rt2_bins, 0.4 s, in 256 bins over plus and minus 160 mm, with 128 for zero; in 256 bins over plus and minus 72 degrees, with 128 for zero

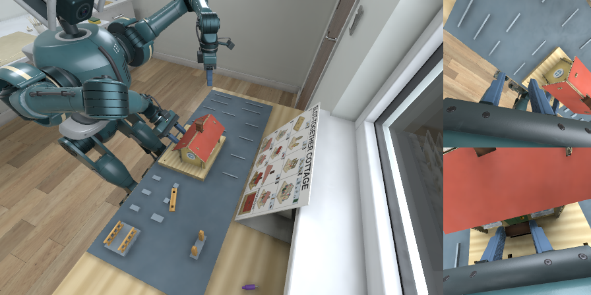R 386 7 66, 72 7 -69, 1 -100 -9, 43. L 404 223 231, 2 -1 -100, 47 -88 2, 42. Base. Camera 710 -463 679, -21 62 -76, 93 37 5

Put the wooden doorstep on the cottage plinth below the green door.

0 128 128 124 128 127 128 177 128 128 128 128 128 128 158 128 128 128
